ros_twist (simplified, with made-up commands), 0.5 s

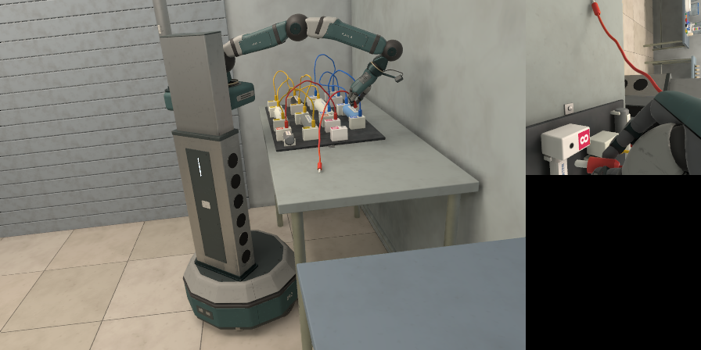R 258 -495 966, 38 45 -81, -88 46 -15, 2, tips 15 36 124, 16 59 125, 7 45 63. Base. Camera -1233 -1172 1371, 72 57 -39, 58 -81 -10

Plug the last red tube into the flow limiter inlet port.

twist: {linear: {x: -0.027, y: 0.082, z: -0.098}, angular: {x: 0.20, y: 0.18, z: -0.09}}
gripper: {position: 0.000}
thumb: {thumb_x: 0.000, thumb_y: 0.000, thumb_z: 0.000}
index: {index_x: 0.000, index_y: 0.000, index_z: 0.000}
middle: {middle_x: 0.000, middle_y: 0.000, middle_z: 0.000}
cmd_vel: {linear: {x: 0.000, y: 0.000}, angular: {z: 0.000}}
